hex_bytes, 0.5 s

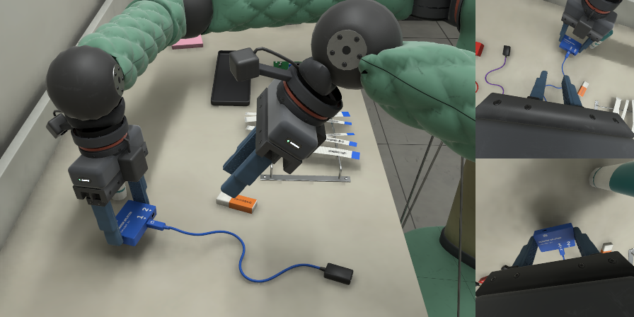R -155 511 557, 13 99 -5, 32 0 95, 69. L -5 393 502, -58 81 3, 4 0 100, 30. Camera 560, 0 59 81, 100 0 0

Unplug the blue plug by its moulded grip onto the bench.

6917805D879B7F550775B956971A457EF80D814BA3
